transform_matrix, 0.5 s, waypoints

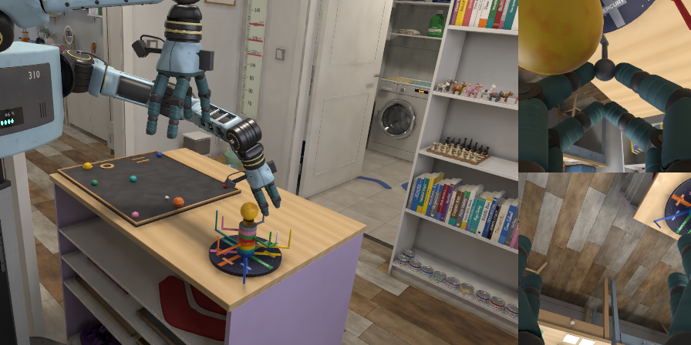R 564 -93 1218, 0 0 -100, 0 100 0, 112, tips 19 -66 131, 19 66 131, -19 66 131, -19 -66 131. L 652 274 918, 33 23 -91, -56 83 1, 13, tips 18 15 130, 19 -15 131, -19 -6 128, -19 6 128. Base. Camera 889 -736 1400, -25 90 -35, 95 30 9
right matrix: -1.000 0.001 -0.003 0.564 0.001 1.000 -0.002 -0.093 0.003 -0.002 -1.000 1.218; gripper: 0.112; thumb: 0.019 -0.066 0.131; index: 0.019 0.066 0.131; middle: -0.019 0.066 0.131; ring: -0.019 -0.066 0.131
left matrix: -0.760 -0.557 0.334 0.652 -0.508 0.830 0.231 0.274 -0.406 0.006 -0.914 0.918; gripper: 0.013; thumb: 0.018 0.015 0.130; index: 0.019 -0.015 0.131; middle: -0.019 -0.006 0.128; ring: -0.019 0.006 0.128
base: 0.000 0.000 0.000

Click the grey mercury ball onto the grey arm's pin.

right matrix: -1.000 0.001 -0.002 0.563 0.001 1.000 -0.001 -0.093 0.002 -0.001 -1.000 1.218
left matrix: -0.760 -0.558 0.334 0.651 -0.508 0.830 0.231 0.274 -0.406 0.006 -0.914 0.919; gripper: 0.023; thumb: 0.018 0.019 0.131; index: 0.019 -0.019 0.132; middle: -0.019 -0.011 0.129; ring: -0.019 0.011 0.129
